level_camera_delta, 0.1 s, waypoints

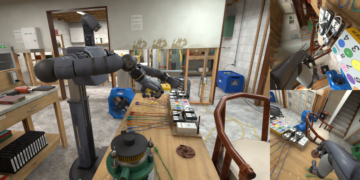R 76 258 688, 1 96 27, 100 0 -6, 11, tips 17 28 106, 18 66 108, 6 44 74, -10 40 66, -21 39 60. L 363 350 1094, 84 53 15, -19 2 98, 0, tips 17 -35 106, 19 -55 108, 7 -45 62, -10 -43 56, -22 -42 51. Base. Camera 532, -1 30 96, 100 3 0

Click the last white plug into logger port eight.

R500500499500500500501t500500500i499500500m500500500r500500500l500500500 L517510495503491486499t503484491i503515490m500500501r500502501l501501501 B500500500
